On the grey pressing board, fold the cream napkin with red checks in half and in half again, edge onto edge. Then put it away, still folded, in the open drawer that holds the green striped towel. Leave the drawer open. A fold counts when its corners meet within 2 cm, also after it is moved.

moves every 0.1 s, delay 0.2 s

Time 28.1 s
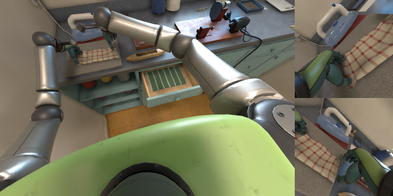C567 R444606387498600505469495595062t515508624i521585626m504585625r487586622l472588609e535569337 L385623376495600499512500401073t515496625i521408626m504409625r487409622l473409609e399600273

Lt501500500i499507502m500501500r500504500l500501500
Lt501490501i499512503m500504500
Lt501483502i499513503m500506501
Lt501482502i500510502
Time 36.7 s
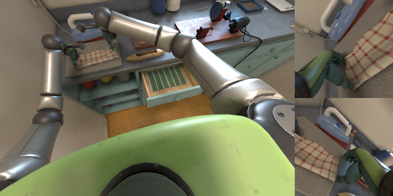C567 R444606387498600505469495595062t515508624i521585626m504585625r487586622l472588609e535569337 L383623372478598496528502404066t511506624i521425625m504424625r487423622l473421609e398602270

L501502498503501501500
L500501499
L500495499
L499488498501500499500
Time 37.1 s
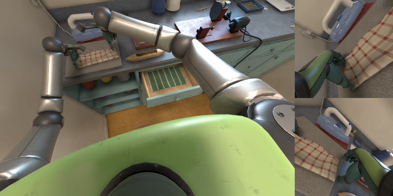C567 R444606387498600505469495595062t515508624i521585626m504585625r487586622l472588609e535569337 L383623372477597500526506404066t510506624i521426625m504424625r487423622l473421609e398603268

L498482496501501496500
L497480494501502492500
L496479493501502489500
L495480491501502488500
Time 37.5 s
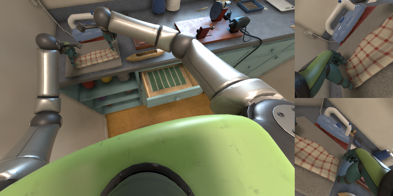C567 R444606387498600505469495595062t515508624i521585626m504585625r487586622l472588609e535569337 L383618371481598501525506403067t511507624i521426625m504424625r487423622l473421609e397602268

L495483492501502490500
L497487494500502492500
L499493497
hold
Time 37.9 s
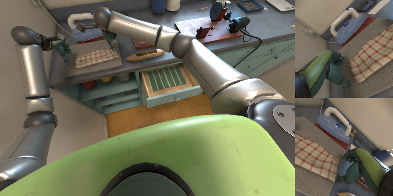C567 R444606387498600505469495595062t515508624i521585626m504585625r487586622l472588609e535569337 L382609367498600503523503403067t511507624i521426625m504424625r487423622l473421609e393600267

L500500500
hold
R502500500t500503500i500498500m500497500r500497500l500497500 Lt504498500i500495500m500497500r500498500l500497500
R512498500t500505500i500496500m500495500r500495500l500495500 L500500500500503500500t504493500
R524495501i500496500m500495500 L501500500500506500500t503489500
R536493502t500504500i500496500r500497500l500497500e535498505 L501500500500508500500t501489500
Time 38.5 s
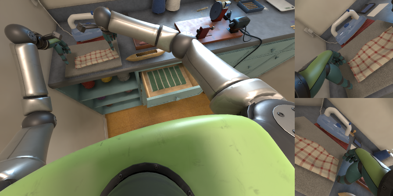C567 R445606387498600505469495595060t515510624i521585626m504584625r487584622l473586609e537569337 L381609367499600502522502402067t513505625i521424625m504422625r487422622l473420609e393599267

R543493501t500503500i500498500m500499500e541497505 L501501501500509500500t501489500
R547492501499501500500t500501500i500498500m500499500 L500501501500510500500t500493500
R549491501t500503500i500498500m500498500 L501501500500512500500t500497500i499503500m500501500
R548490502499500499500t500500499i500499500m500499500 L501501500500513500500t500498500i499500500m500500501
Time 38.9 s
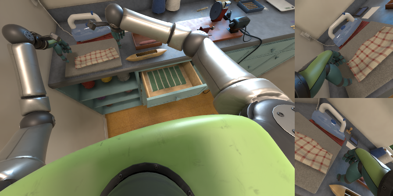C567 R458603387498600505469494595051t515514624i521580626m504580625r487581622l473582609e549568339 L382609367499600502512502401057t515493625i521421625m504421625r487421622l473419609e392599267

R550490502t500499500 L501502501500513500500m500500501
R551491502t500499500m500501500e546494493 L501502501500513500500t500493500i500502500m500502500
R550492502 L501501500500513500500t500498500i500499500m500500499
R549491502499500500500 L501501500500513500500t500497500i500501500m500501499
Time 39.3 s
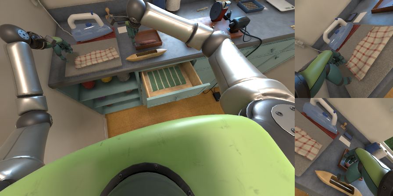C567 R480599388499600504469496595049t515515624i521579626m504579625r487580622l473582609e569568337 L382609367500600502493502400053t515489625i521422625m504421626r487421622l473418609e391597267

R550490502 L501501501500513500500i500498500m500499500
R550490502 L501501501499513500500
R549491502 L501501501499512500500
R550491501499501499500e538489480 L501502500500513500500
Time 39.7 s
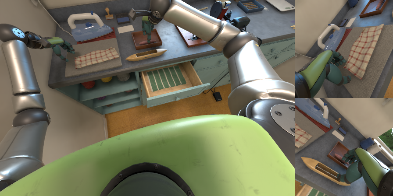C567 R504595389499600504469496595050t515514624i521579626m504580625r487580622l473582609e592565330 L383610368500600502471502404049t515486625i521422625m504422625r487421622l473418609e390594269

R550491501e536487479 L501501500500513501500
R549490502 L501500501500512501500
R550490502 L501501501500513500500
R550491501499500500500 L501501501500513500500
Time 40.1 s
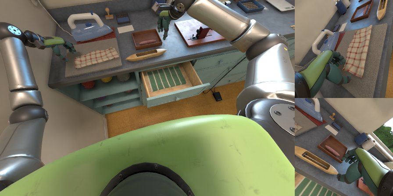C567 R523591389499600503470497595050t515514624i521579626m504580625r487580622l473582609e604562323 L383610368500600502455501411049t515485625i521421625m504421625r487421622l473418609e390592271

R550491501 L501502500499513500500
R549491502 L501501500499513500500
R549491502 L501501501500512500500
R550491502 L501501501500512500500
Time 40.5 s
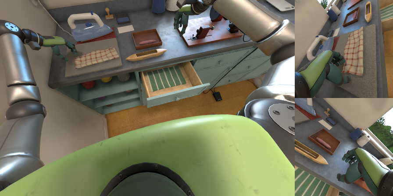C567 R547587390499600502470498595050t515514624i521579626m504580625r487580622l473582609e620557310 L384611368500600501436501423049t515485625i521421625m504421625r487421622l473418609e390587276

R550491502499501500500 L501502500500513500500
R549491502 L501501501500513501500
R550490502 L501501501499513501500
R551490501500500499500 L501501501499513500500
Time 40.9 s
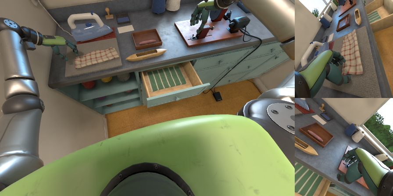C567 R566583391499600501471498596050t515514624i521579626m504580625r487580622l473582609e626553302 L384611368501600501424501435049t515485625i521421625m504421625r487421622l473418609e391583279

R549491501499500499500 L501501500500512500500
R547491502 L501501500500511500500
R543492502 L501501501500509500500
R536494501 L500501501500507500500
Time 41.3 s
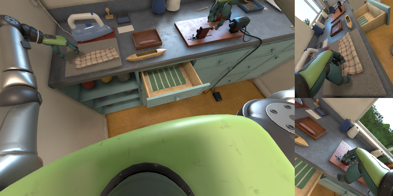C567 R588579392500600501471499596050t515514624i521579626m504580625r487580622l473582609e631550293 L385612368500600500413500450049t515485625i521421625m504421625r487421622l473418609e392577284

R528495500 L500500500500506500500
R515497500
hold
hold
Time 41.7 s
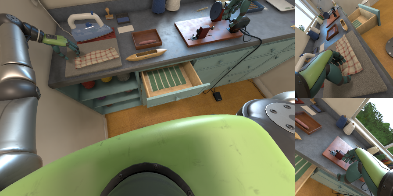C567 R604576392500600500471500596050t515514624i521579626m504580625r487580622l473582609e633548290 L385612368501600500408501461049t515485625i521421625m504421625r487421622l473418609e394572287

hold
R488502500t500506500i500494500m500494500r500494500l500495500
R475504500t500511500i500489500m500489500r500489500l500490500
R463505499t500512500i500487500m500488500r500488500l500489500
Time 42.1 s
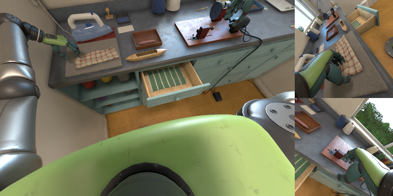C567 R605576392500600500471500596050t515515624i521579626m504579625r487580622l473582609e633548290 L385612368500600500408501462049t515485625i521421625m504421625r487421622l473418609e394572288

R457506498500499500500t500511500i500488500m500488500r500488500l500489500
R450507498501498500500t500505500i500494500m500495500r500494500l500496500e493503513
R447508499t500503500i500496500m500496500r500495500l500495500
R446507498501499501500t500500499m500499500
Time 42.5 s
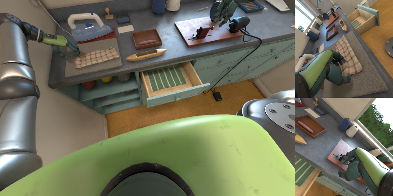C567 R585579391500600501470499595021t515528624i521564626m504564625r487565622l472568609e631550294 L385612368500600500408501462049t515485625i521421625m504421625r487421622l473418609e394572288

R446508498500499501500t500504499i500496499m500498500
R445508498500499500500t500501500i500500499
R445508498500498500500t500502500i500499500
R446508498t501506499i500497499m500498499
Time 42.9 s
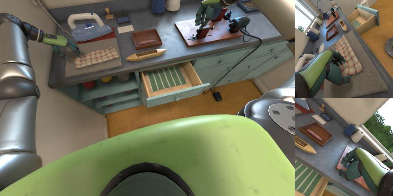C567 R565581391500600501469498595017t515530624i521561625m504563625r487563622l472566610e627552301 L385612368500600500408500462049t515485625i521421625m504421625r487421622l473418609e394572288

R447507498501499501500t501512496i500494498m500496498e476508526
R446507498501499501500t500499501i500502500m500501500e474507526
R447507498m500502501
R446508498500498500500
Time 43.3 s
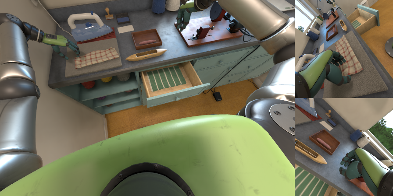C567 R541585390499600502467497594005t516538622i521557624m504560624r487563622l472565610e617557313 L385612368500600500408500462049t515485625i521421625m504421625r487421622l473418609e394572287

R447508498
R446508498501499500500
R446508498501499500500
R446508498e460504520
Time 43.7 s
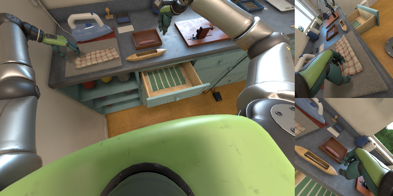C567 R517588389499600503465497594016t515531625i521562625m504563625r487563622l472565610e603561325 L385612368500600500408500462049t515485625i521421625m504421625r487421622l473418609e394572288

R446508498501499501500
R448507499501498501500
R447508498
R446507498501499500500
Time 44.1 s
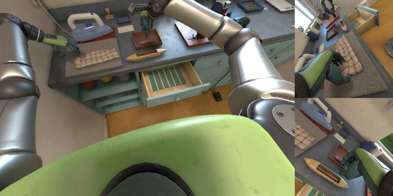C567 R491592388498600504463496593016t515531625i521562625m504563625r487563622l472565610e580565335 L385612368500600500408500462049t515485625i521421625m504421625r487421622l473418609e394572288

R446509498501499500500e454501509
R448512499501498500500
R450516501501498501500
R451523503501498501500
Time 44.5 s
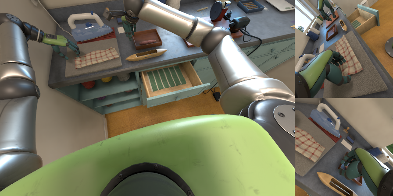C567 R468596387499600504461495592016t515531625i521562625m504563625r487563622l472565610e560566339 L385612368500600500408500462049t515485625i521421625m504421625r487421622l473418609e394572287

R456529505501497501500
R461533505501497500500
R467535505501497500500e469510493
R479532503e481509494
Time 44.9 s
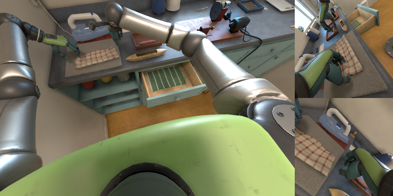C567 R448608389498600505457495590016t515531625i521562625m504563625r487563622l472565610e541570337 L385612368500600500408500462049t515485625i521421625m504421625r487421622l473418609e394572287

R490528502
R497522501
R500515500
R501512501
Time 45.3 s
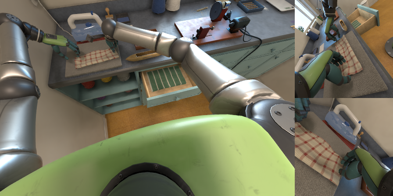C567 R442619390498600505456494590016t515531625i521562625m504563625r487563622l472565609e535573335 L385612368500600500408501462049t515485625i521421625m504421625r487421622l473418609e394572287

R501510501
R500506500
hold
hold
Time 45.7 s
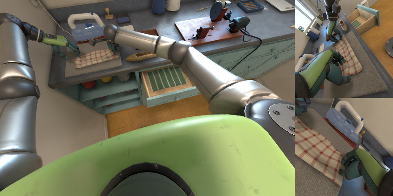C567 R442623390497600506456494590016t515531625i521562625m504563625r487563622l472565609e534576334 L385612369500600500408501462049t515485625i521421625m504421625r487421622l473418609e394572288

R498504505t501497500i500503500m500502500r500503500l500502500
R496503509499500500500t501491500i500508500m500508500r500508500l500508500
R495504512t501485499i500513500m500513500r500513500l501511500
R495504512499500499500t502481498i500516500m500514500l501513500
R495504511499500499500t502479497i500518500m500516500r500514500l500518499
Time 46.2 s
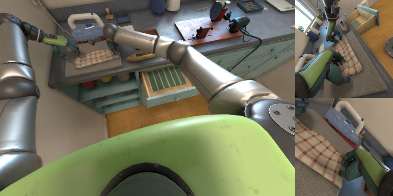C567 R440623392498600505456495590025t514525625i521565625m504565625r487566622l472568610e532575334 L385612369500600500408501462049t515485625i521421625m504421625r487421622l473418609e394572288

R495504511t502477497i500516500m500517500r500514500l500514499
R497503509500500500500t502481498r500514500
R497503505t502488499i500505500r500509499
R499502503l500503499
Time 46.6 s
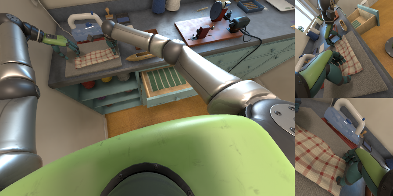C567 R438623396499600503456497590068t515503622i521586625m504585626r487583622l472588609e526573333 L385612368500600500408501462049t515485625i521421625m504421625r487421622l473418609e394572287

R500500501t501499501r500502500
R500494500t501502501
R500485499t500504501
R504475498500501500500t499507501
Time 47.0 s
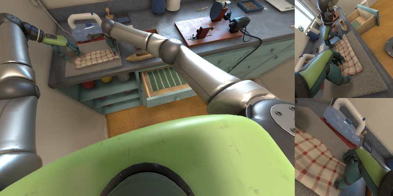C567 R438624398499600503456497590084t516492622i521591625m504591625r487591621l473592608e524572332 L385612368500600500408501462049t515485625i521421625m504421625r487421622l473418609e394572288

R509470496t499507502e515488509
R518470492501503500500t499506501e527490511
R525475487501504501500
R527478487501505501500
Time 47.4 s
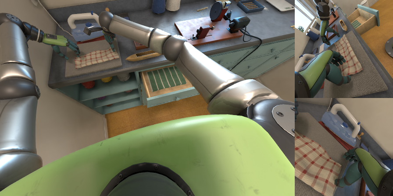C567 R440613397499600503457497590077t516500624i521591625m504591625r487592622l473593608e531568336 L385612368501600500408501462049t515485625i521421625m504421625r487421622l473418609e394572288

R524483489500504500500
R518487491500503500500
R513491494
R506495497
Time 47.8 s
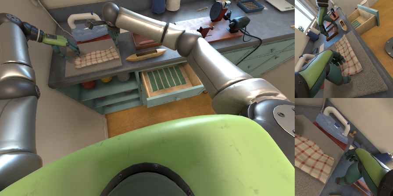C567 R450605392498600505462495593074t515502624i521591625m504591625r487592622l473593608e542568338 L385612368501600500408501462049t515485625i521421625m504421625r487421622l473418609e394572288

R502499499
hold
hold
L500508500500500499500
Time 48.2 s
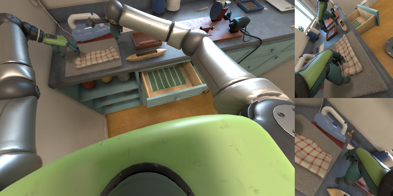C567 R454602390498600505464495593074t515502624i521591625m504591625r487592622l473593608e545567339 L385612368501600500408501461049t515485625i521421625m504421625r487421622l473418609e394572287

L500517501501500497500
L501522501501500496500
L501522500501500497500
L500518500
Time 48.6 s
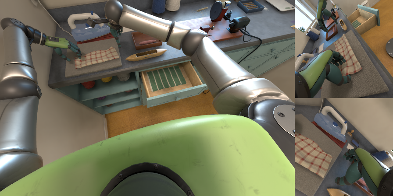C567 R454602390498600505464495593074t515502624i521591625m504591625r487592622l473593608e545567339 L385618369504600501408504462049t515485625i521421625m504421625r487421622l473418609e395573288

L500513500
L500506501
hold
hold
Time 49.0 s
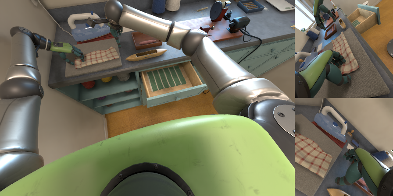C567 R454602390498600505464495593074t515502624i521591625m504591625r487592622l473593608e545567339 L385623369505600502408505462049t516486625i521421625m504421625r487421622l473418609e396573289

Lt499500500
L500504499500500500500
L501504500498500504500t499500500
L502504500497500508500
L502503500497500506500
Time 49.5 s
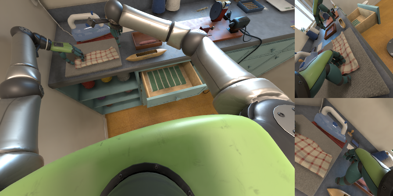C567 R454602390498600505464495593074t515502624i521591625m504591625r487592622l473593608e545567339 L385623369503600502408504462048t515485624i521421625m504421625r487421622l473418609e396573289

hold
L499504499499500501500
Li501499501m500498501
hold
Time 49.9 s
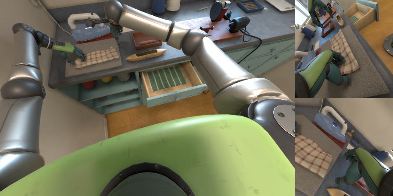C567 R454602390498600505464495593074t515502624i521591625m504591625r487592622l473593608e545567339 L385623369497600499408497462048t515485624i521422625m504422625r487421622l473418609e397574289

R502500500 L500504499500500500500t500497500i500502500m500502500r500503500l500502500
R512498501 L501505499500500498500t500495500i500505500m500505500r500506500l500504500
R524495501500501500500 L501505500501500497500i500505500m500505500
R538493501e536497501 L502504500t500495500i500505500m500505500r500506500l500504500
R546493500499501500500 L502504500t500496500i500505500m500505500r500506500l500504500
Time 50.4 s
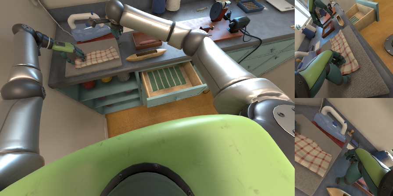C567 R456602390498600505464495593074t515502624i521591625m504591625r487592622l473593608e547568339 L386623369499600500408499462045t515483624i521423625m504423625r487424622l473420609e397574289

R551492501 L502504500499500500500t500496500i500505500m500505500r500506500l500504500
R552491501 L502504500t500496500i500505500m500505500r500506500l500504500
R554491502499501499500 L502504500t500495500i500505500m500505500r500506500l500504500
R553491501e545493489 L503504500t500494500i500505500m500505500r500506500l500505500
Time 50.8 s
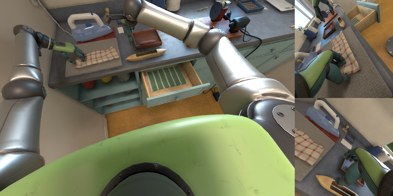C567 R474599390498600505465495594074t515502624i521591625m504591625r487592622l473593608e565567338 L387623370501600501408501462035t515479625i521428625m504429625r487431622l472425609e397574289

R554490501e546491486 L503504500t500494500i500505500m500505500r500506500l500505500
R555490501499501500500e545492483 L503504500t500494500i500505500m500505500r500506500l500505500
R555491501e543492481 L503504500t500493500i500505500m500505500r500506500l500506500
R554491501 L503504500t500493499i500506500m500505500r500506499l500506500
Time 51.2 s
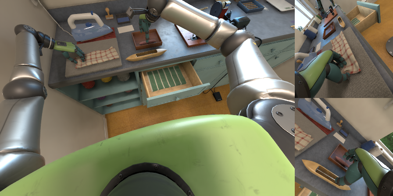C567 R501594391499600504466496594074t515502624i521591625m504591625r487592622l473593608e590564331 L388623370501600501408501462025t515475625i521434625m504436625r487440622l472432609e397575289

R553491501499501499500 L503504500t500492499i500506500m500505500r500506499l500506500
R555491502 L503504500t500493499i500506500m500505500r500506500l500506500
R554491501 L502504500t500495500i500506500m500505500r500505500l500506500
R553490501499501500500 L502504500t500496500i500506500m500505500r500505500l500506500
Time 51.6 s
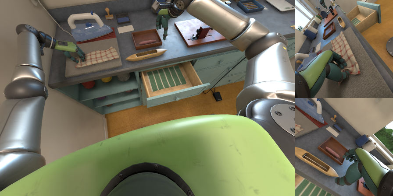C567 R522590391499600503467497594074t515502624i521591625m504591625r487592622l473593608e603562324 L389623371501600501408501462013t515468624i521440626m504441625r487446621l472438610e398575289

R554491501 Lt500496500i500506500m500505500l500506500
R553491501 Lt500494500i500507499m500505500l501506500
R555490501500501499500 Lt500494500i500507499m500506500l501506500
R552491501 L500503499t501492499i500507498m500506499
